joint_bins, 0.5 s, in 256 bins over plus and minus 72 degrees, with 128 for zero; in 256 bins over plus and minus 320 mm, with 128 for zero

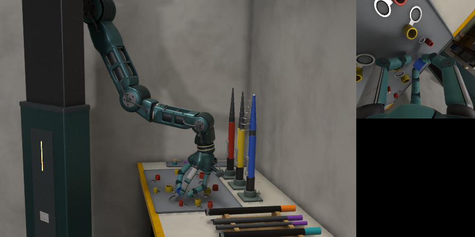R joints 75 20 62 5 -76 143, 137 -356 38, -40 33 -86, -66 55 52, 29, tips 0 -21 151, 20 12 152, -20 12 152. Torso joints 734. Base. Camera -1062 -1232 548, 79 59 -17, 61 -80 1

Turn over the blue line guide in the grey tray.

139 111 152 153 142 111 23 128 128 128 128 128 128 128 128 128 128 128 128 128
